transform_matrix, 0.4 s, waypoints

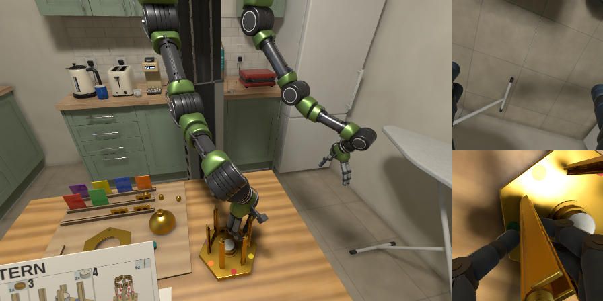R 706 -191 915, 8 -5 -100, 26 -96 7, 15, tips 0 -16 146, 12 15 147, -12 15 146. L 568 400 839, 0 0 -100, -100 0 0, 126, tips 0 75 145, 12 -74 147, -12 -74 147. Base. Camera 1056 -428 1484, -75 38 -54, 45 89 1
right matrix: 0.962 0.262 0.076 0.706 0.267 -0.963 -0.049 -0.191 0.060 0.068 -0.996 0.915; gripper: 0.015; thumb: 0.000 -0.016 0.146; index: 0.012 0.015 0.147; middle: -0.012 0.015 0.146
left matrix: -0.001 -1.000 -0.002 0.568 -1.000 0.001 0.001 0.400 -0.001 0.002 -1.000 0.839; gripper: 0.126; thumb: 0.000 0.075 0.145; index: 0.012 -0.074 0.147; middle: -0.012 -0.074 0.147
base: 0.000 0.000 0.000

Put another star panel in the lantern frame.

right matrix: 0.968 0.226 0.108 0.700 0.232 -0.971 -0.050 -0.196 0.094 0.073 -0.993 1.029; gripper: 0.014; thumb: 0.000 -0.017 0.146
left matrix: -0.001 -1.000 -0.001 0.568 -1.000 0.001 0.002 0.399 -0.002 0.001 -1.000 0.839
